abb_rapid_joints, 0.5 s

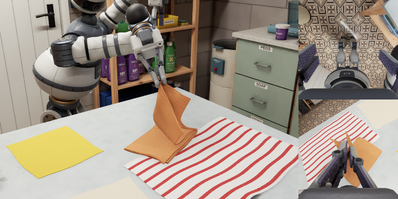R joints 115 -17 -117 103 102 -69 -9, 433 -560 166, 38 -70 -60, -92 -28 -25, 3. L joints 157 7 84 76 -45 -102 71, 344 -8 196, 0 0 -100, 0 -100 0, 120. Torso joints 391. Camera 543 -1384 451, -15 91 -38, 99 16 -1
T_ROB_R: MoveAbsJ [115.4,-16.8,-117.2,103.4,102.0,-69.3,-9.4], vmax, fine, tool0;
T_ROB_R: g_MoveTo 3.4;
T_ROB_L: MoveAbsJ [156.9,7.5,84.4,75.7,-44.9,-101.8,70.9], vmax, fine, tool0;
T_ROB_L: g_MoveTo 120.0;
Set_torso [391.3];

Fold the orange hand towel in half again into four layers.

T_ROB_R: MoveAbsJ [118.0,-16.5,-115.9,112.4,117.2,-75.5,-39.0], vmax, fine, tool0;
T_ROB_R: g_MoveTo 0.0;
T_ROB_L: MoveAbsJ [157.0,7.4,84.4,75.7,-44.9,-101.9,70.9], vmax, fine, tool0;
